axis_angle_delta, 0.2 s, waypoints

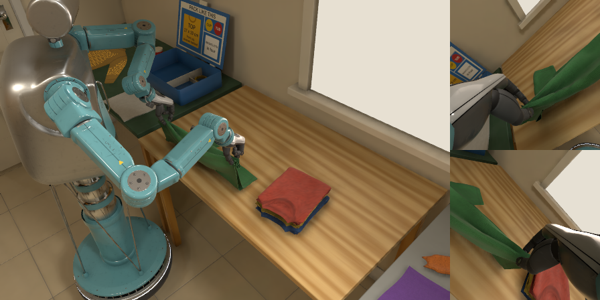R 505 -308 146, -9 -4 -100, 90 42 -9, 0, tips 16 39 123, 16 57 124, 6 45 63. L 349 25 146, -9 -4 -100, -91 -41 10, 0, tips 15 -38 122, 16 -58 124, 6 -45 63. Base. Camera 196 -1210 989, 23 73 -64, 93 -35 -7

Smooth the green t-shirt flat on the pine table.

right position: -0.7 -0.4 -0.7; rotation: -0.31 0.95 -0.04 0.6; gripper: 0.1; thumb: 0.1 0.5 -0.2; index: 0.1 -0.6 -0.2; middle: 0.0 0.0 0.0
left position: -0.7 -0.3 -0.6; rotation: -0.09 1.00 -0.02 0.2; thumb: 0.0 -0.3 -0.1; index: 0.0 0.3 -0.1; middle: 0.0 0.1 0.1
